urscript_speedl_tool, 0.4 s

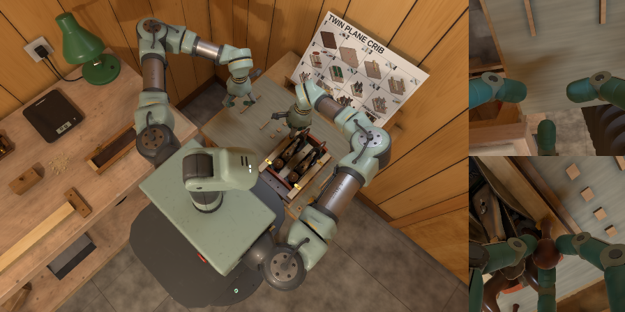R 232 1028 545, 0 100 0, 39 0 92, 21, tips 0 -19 146, 16 9 146, -16 9 146. L 16 1003 655, 0 100 0, 91 0 -41, 40, tips 0 28 133, 24 -14 132, -24 -14 133. Base. Camera 1153, 0 92 39, 100 0 0

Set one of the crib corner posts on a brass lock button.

speedl(in_tool([0.000, 0.000, 0.008, 0.00, 0.00, 0.00]), a=5) # right
rq_move(243) # right
set_thumb([0.000, 0.000, 0.000]) # right
set_index([0.000, 0.000, 0.000]) # right
set_middle([-0.002, -0.003, 0.002]) # right
speedl(in_tool([0.000, 0.000, 0.000, 0.00, 0.00, 0.00]), a=5) # left
rq_move(183) # left
set_thumb([0.000, 0.000, 0.000]) # left
set_index([0.000, 0.000, 0.000]) # left
set_middle([0.000, 0.000, 0.000]) # left
set_base([0.000, 0.000, 0.000])
